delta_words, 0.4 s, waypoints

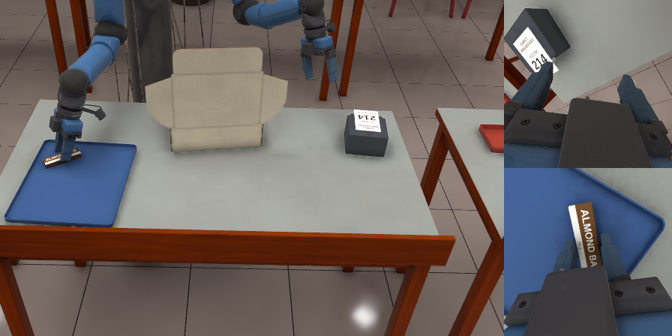R -496 1015 1284, -25 95 -17, -58 0 81, 36. L 259 874 1543, 22 94 -26, -61 34 72, 94. Base. Camera 1045, 3 63 78, 100 -5 0

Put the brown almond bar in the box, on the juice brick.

R left 2 down 10 near 2 tipaway 0 close 5 L right 0 B500500500
